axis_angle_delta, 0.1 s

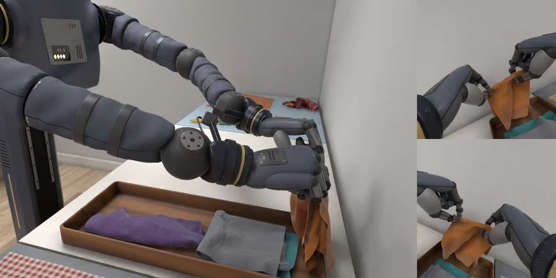R 811 -151 157, 48 47 -75, 78 16 60, 0, tips 17 41 123, 16 57 124, 6 45 63, -10 43 56, -22 42 51. L 797 -65 158, 59 -32 -74, -80 -5 -60, 0, tips 15 -42 123, 16 -57 124, 6 -45 63, -10 -43 56, -22 -42 51. Base. Camera 832 -617 401, -39 86 -34, 90 43 4

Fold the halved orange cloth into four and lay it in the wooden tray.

right position: -0.2 -0.7 -0.2; rotation: -0.08 1.00 -0.02 0.5; thumb: 0.0 1.2 -0.4; index: 0.3 -1.3 -0.5; middle: 0.0 0.0 0.0; ring: -0.1 0.0 0.0; little: 0.1 -0.1 0.0
left position: -0.2 -0.7 -0.2; rotation: 0.06 0.99 0.11 0.5; thumb: 0.2 -1.2 -0.5; index: 0.2 1.3 -0.5; middle: 0.0 0.0 0.1; ring: 0.0 0.0 0.0; little: 0.0 0.0 0.0
base: 0.0 0.0 0.0
